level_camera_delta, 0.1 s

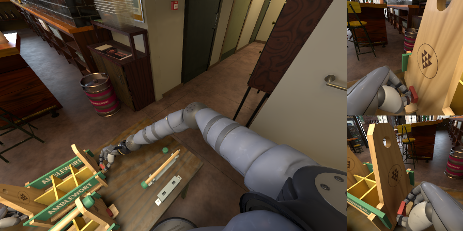R -344 630 266, -41 74 -54, -79 0 61, 14, tips 16 28 124, 14 69 125, 7 45 62, -10 42 56, -22 41 51. L -588 662 95, 45 79 42, 68 0 -73, 0, tips 14 -38 123, 18 -49 125, 6 -44 69, -10 -41 61, -21 -40 55. Base. Camera 722, 0 72 70, 100 0 0

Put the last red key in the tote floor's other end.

R475508512501515499486t503532486i506467487m500499501r500500500l501500500 L500500500t500497499i500499500m500500500r500500500l500500501 B500500500
